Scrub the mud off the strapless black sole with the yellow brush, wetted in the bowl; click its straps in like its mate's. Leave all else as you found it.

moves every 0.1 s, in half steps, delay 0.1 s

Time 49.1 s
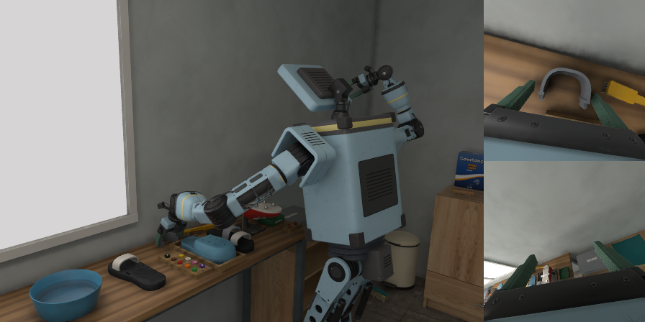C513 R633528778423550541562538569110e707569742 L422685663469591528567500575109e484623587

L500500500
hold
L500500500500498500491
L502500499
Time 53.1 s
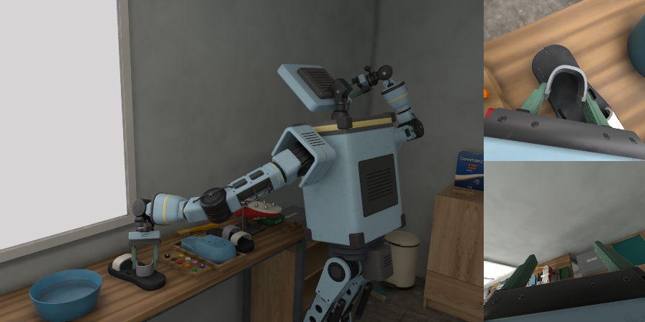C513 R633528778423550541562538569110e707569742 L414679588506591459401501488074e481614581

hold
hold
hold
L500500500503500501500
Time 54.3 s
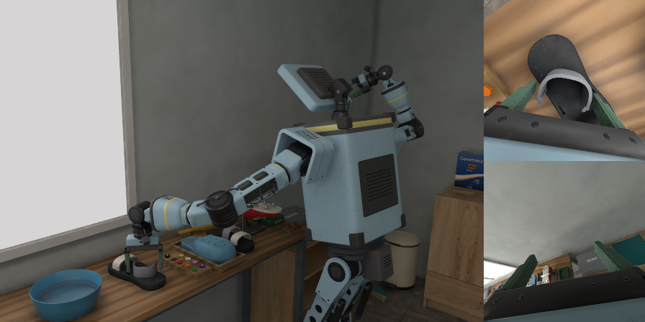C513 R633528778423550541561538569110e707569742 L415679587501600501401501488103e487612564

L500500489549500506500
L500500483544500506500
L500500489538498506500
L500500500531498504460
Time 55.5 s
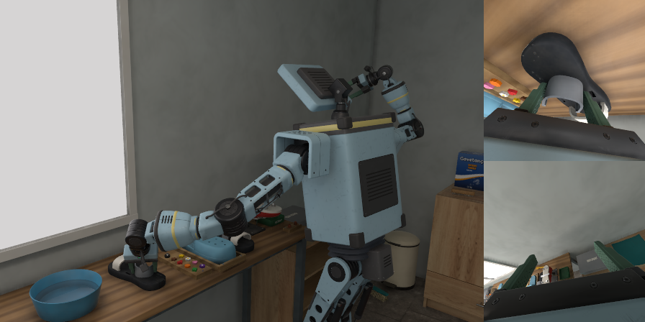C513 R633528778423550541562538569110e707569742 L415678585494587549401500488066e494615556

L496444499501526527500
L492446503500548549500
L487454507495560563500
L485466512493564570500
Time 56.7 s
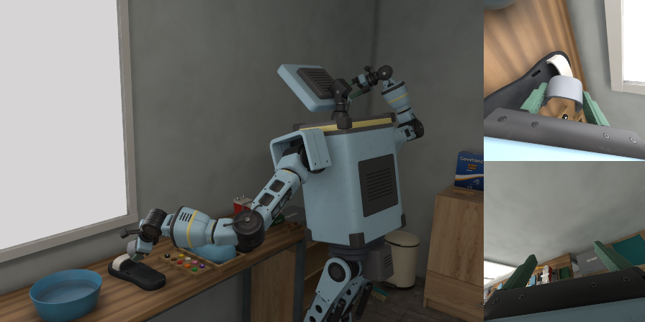C513 R633528778423550541562538569110e707569742 L406661591451567555503438579065e509623546

L486524509457544570500
L488528508457538566500
L491530505465528552500
L497530503475518536500
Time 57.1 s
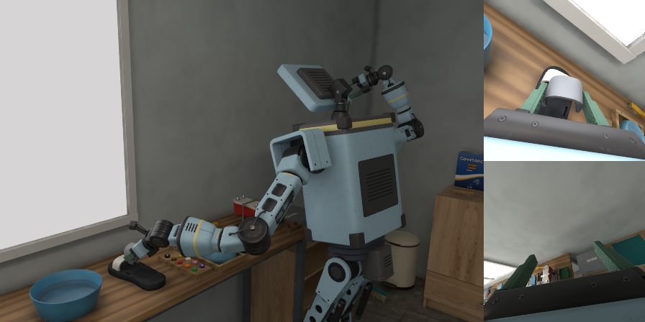C513 R634528778423550541562538569110e707569742 L403665593436555554553480582065e513629549

L498518501486510520500
hold
hold
hold
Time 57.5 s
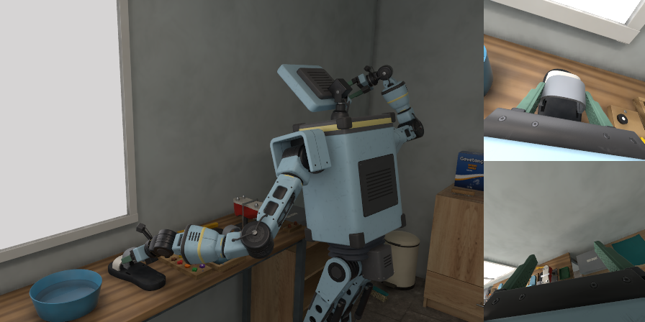C513 R633528778423550541562538569110e707569742 L402669594432550553562500579074e515633551

hold
hold
hold
hold
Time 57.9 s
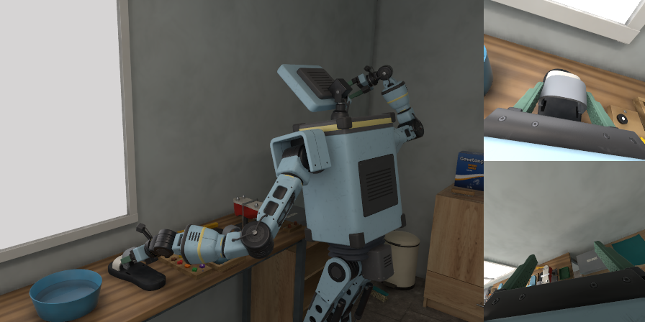C513 R633528778423550541562538569110e707569742 L402669594432550553562500579078e515633551

hold
L508512497501500496500
L514524497502500493500
L510526499502500495500
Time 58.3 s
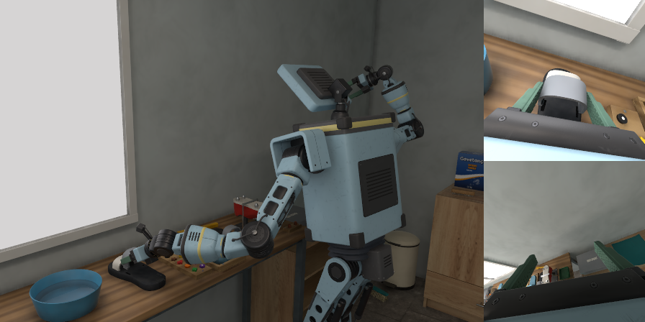C513 R633528778423550541562538569110e707569742 L403671593433551554562499579080e516633551

L504524499
L500524500
L501524502
L502526499
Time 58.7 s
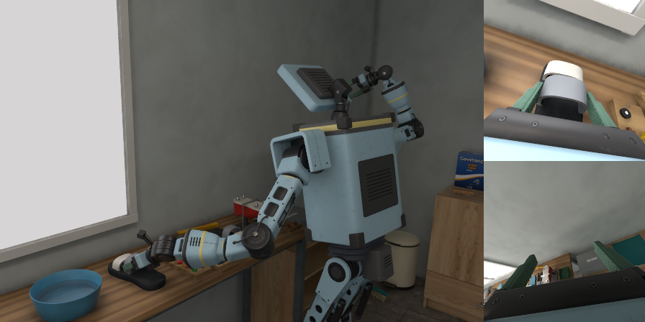C513 R634528778423550541561538569110e707569742 L404676593433551554562497579080e516635553

L504530499
L502532499
hold
hold
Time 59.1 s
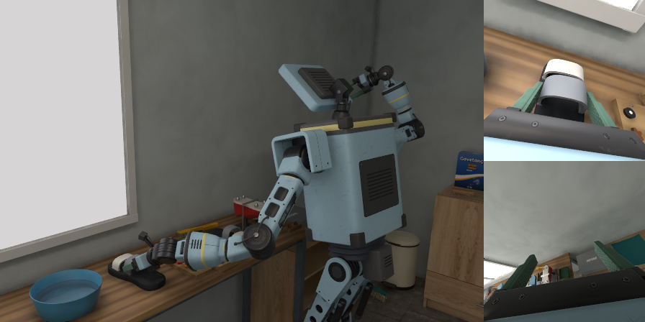C513 R634528779423550541561538569110e707569742 L404676593432550554562500579080e516636554

L504536499501500491500
L504542499
L504542499
L502540499
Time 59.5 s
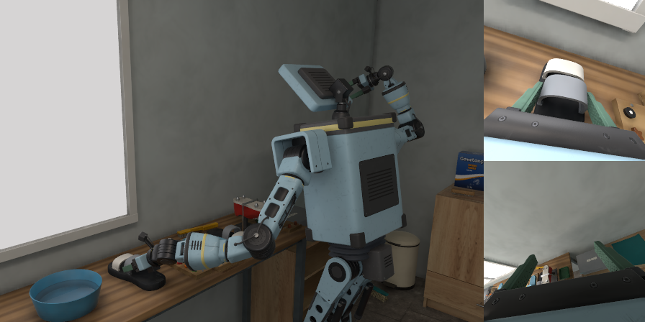C513 R634529779423550541561538569110e707569742 L404677593432549554562499579080e516636554

hold
hold
L502520499499500496500
L500504500499500498521
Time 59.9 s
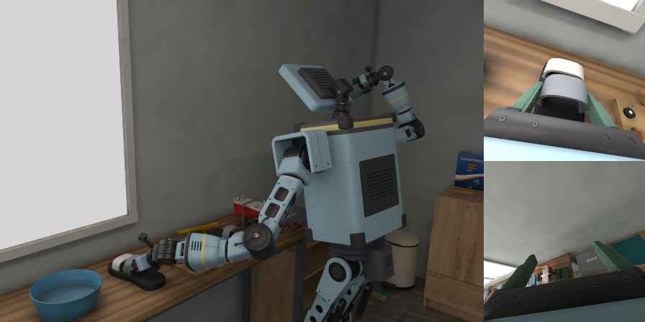C513 R634529779423550541561538569110e707569742 L404677593432549554562498579080e516636554

L500502500499500498500
hold
L500502500
L502498499e503502503
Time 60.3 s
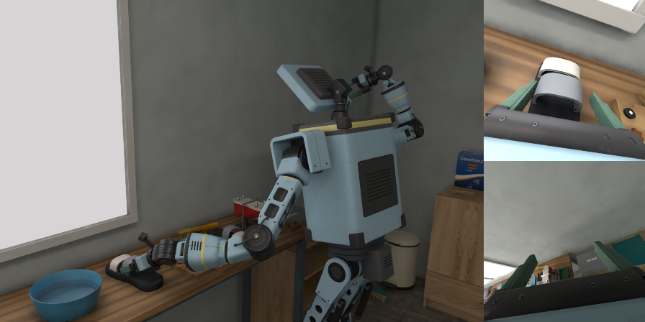C513 R634528778423550541562538569110e707569742 L404677593432549554562499579101e517636554

L508478493
L514452487
L523430475497498499500
L530420470492496494500e524458443
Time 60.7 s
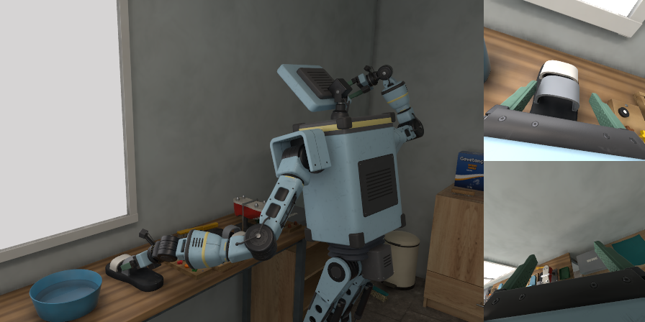C513 R633528778423550541561538569110e707569742 L406672592432549554562498579101e519634550

L533422461480492484500e515450446
L534428452467484473500e501438449
L535430450462480469500e487430456
L537430449459478468500
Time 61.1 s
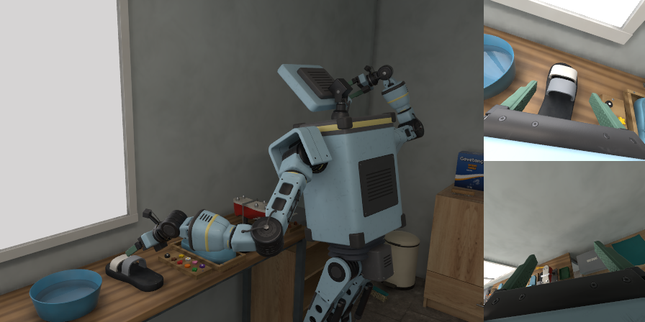C513 R634528778423550541561538569110e707569742 L413655584435564542556503583101e522623538

L537430449457478466500
L537434449458480466500
L529448462467484471500
L521466474476488479500
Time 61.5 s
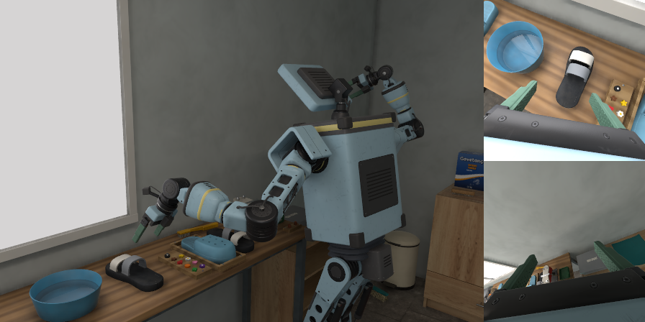C513 R634528778423550541562538569110e707569742 L421640573449586509545517587101e516608532

L510484486485492488500
L502494495
hold
hold
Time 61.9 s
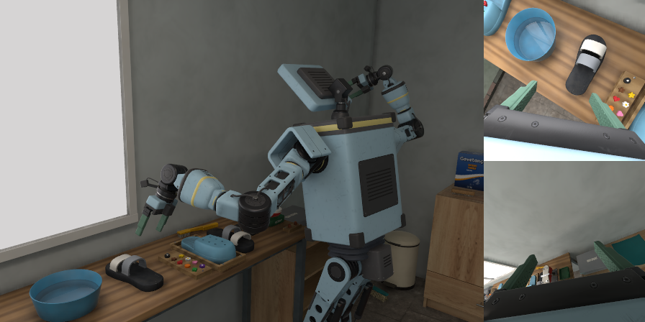C513 R633528778423550541562538569110e707569742 L424635570458590496541524588101e512603533

hold
hold
L499502498
L499504498499500498500
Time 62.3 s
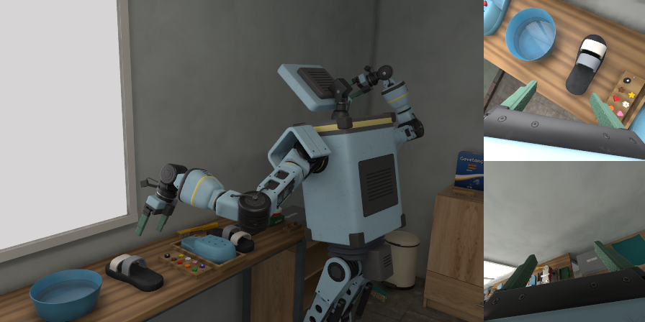C513 R633528778423550541561538569110e707569742 L424635570458590496542524588101e511603533

hold
hold
hold
hold
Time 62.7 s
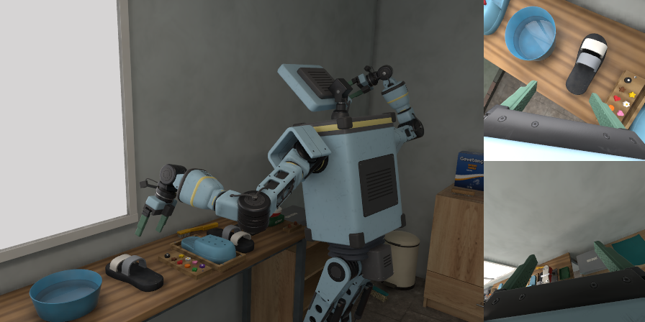C513 R633528778423550541562538569110e707569742 L424635570458591495542524588101e511602533

hold
hold
hold
hold
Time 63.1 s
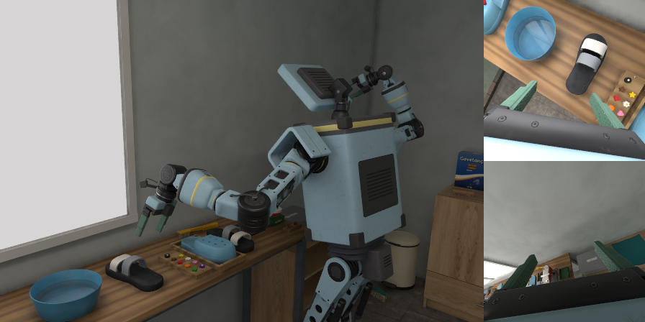C513 R633528778423550541562538569110e707569742 L424635570458591495542524588101e511602533

hold
hold
hold
hold
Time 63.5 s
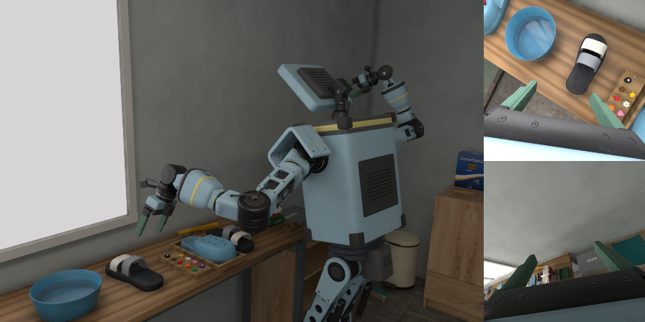C513 R633528778423550541562538569110e707569742 L424635570458591495542524588101e511602533

hold
hold
hold
hold
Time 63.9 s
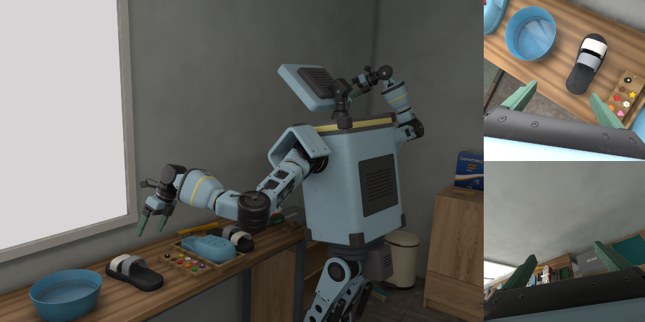C513 R633528778423550541562538569110e707569742 L424635570458591495542524588101e511602533

done
